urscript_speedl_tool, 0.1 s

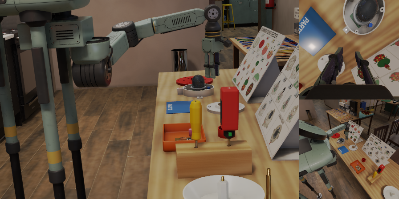R 245 374 1784, 0 100 1, 68 -1 73, 35. Base. Camera 1291, -2 26 97, 100 6 0

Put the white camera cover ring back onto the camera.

speedl(in_tool([-0.269, -0.062, 0.051, 0.07, -0.01, 1.38]), a=5)
rq_move(227)
set_base([0.000, 0.000, 0.00])
